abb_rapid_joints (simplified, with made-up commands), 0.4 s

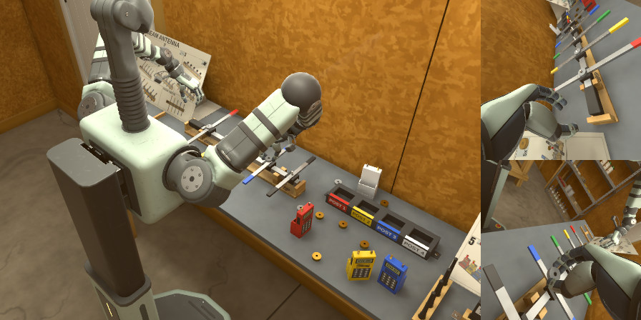R joints 133 19 16 104 -15 -40 -98, 442 -103 150, 1 0 -100, -28 96 0, 19, tips 13 24 104, 20 56 105, 5 55 105, -8 36 47. L joints 130 35 -14 81 -36 -39 -73, 520 362 130, 0 0 -100, -50 86 0, 35, tips 13 -16 104, 20 -63 105, 6 -64 106, -8 -34 56. Torso joints 781. Base. Camera -376 -762 1031, 55 53 -65, 68 -73 -2
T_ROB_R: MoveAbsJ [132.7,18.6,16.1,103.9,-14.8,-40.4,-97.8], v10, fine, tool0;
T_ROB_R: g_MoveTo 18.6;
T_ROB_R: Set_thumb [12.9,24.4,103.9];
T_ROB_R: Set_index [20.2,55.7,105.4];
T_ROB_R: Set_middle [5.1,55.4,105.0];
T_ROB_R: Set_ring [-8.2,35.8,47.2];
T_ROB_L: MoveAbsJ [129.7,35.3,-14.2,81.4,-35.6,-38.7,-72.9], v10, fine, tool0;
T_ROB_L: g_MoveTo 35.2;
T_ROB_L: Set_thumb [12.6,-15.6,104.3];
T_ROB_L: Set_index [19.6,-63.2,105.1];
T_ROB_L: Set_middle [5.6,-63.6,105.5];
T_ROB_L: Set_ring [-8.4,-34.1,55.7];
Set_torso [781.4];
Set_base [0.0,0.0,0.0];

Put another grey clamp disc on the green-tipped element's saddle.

T_ROB_R: MoveAbsJ [130.6,13.3,27.1,108.9,-4.8,-8.9,-63.3], v300, fine, tool0;
T_ROB_R: g_MoveTo 3.8;
T_ROB_R: Set_thumb [12.8,27.8,103.2];
T_ROB_R: Set_index [20.2,54.5,104.6];
T_ROB_R: Set_middle [5.2,52.7,104.4];
T_ROB_R: Set_ring [-8.2,35.6,47.4];
T_ROB_L: MoveAbsJ [129.6,35.3,-14.2,81.4,-35.6,-38.8,-72.9], v10, fine, tool0;
T_ROB_L: g_MoveTo 35.1;
T_ROB_L: Set_thumb [12.8,-16.2,104.4];
T_ROB_L: Set_index [19.6,-62.9,105.5];
T_ROB_L: Set_ring [-8.3,-34.1,55.3];
Set_base [0.1,0.0,0.0];
